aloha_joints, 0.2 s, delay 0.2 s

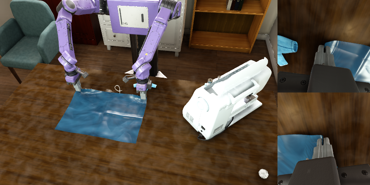R joints 117 21 36 68 -26 -74 134, 628 -222 40, 3 0 -100, -100 -2 -3, 2. L joints 124 2 16 70 0 -65 126, 619 170 41, 3 0 -100, 100 2 3, 2. Torso joints 585. Camera 1359 384 923, -64 -21 -74, -24 97 -7
[2.166, 0.034, 0.278, 1.214, -0.003, -1.130, 2.202, 0.02, 2.040, 0.361, 0.625, 1.188, -0.456, -1.294, 2.347, 0.03, 0.585]

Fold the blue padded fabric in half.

[2.347, 0.052, 0.294, 1.243, 0.032, -1.214, 2.226, 0.00, 2.203, 0.385, 0.660, 1.214, -0.429, -1.400, 2.400, 0.00, 0.585]
